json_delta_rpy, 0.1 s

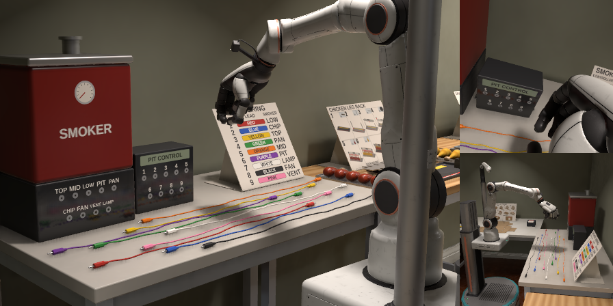R 676 -22 269, 5 25 -97, 98 -21 -1, 6, tips 24 47 155, 25 86 157, 9 62 105, -14 57 94, -31 55 85. Base. Camera -695 1096 522, 76 -62 -18, -64 -77 0

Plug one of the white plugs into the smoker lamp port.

{"base": {"forward": -1.0, "left": 27.7, "turn_left": 0.6}}
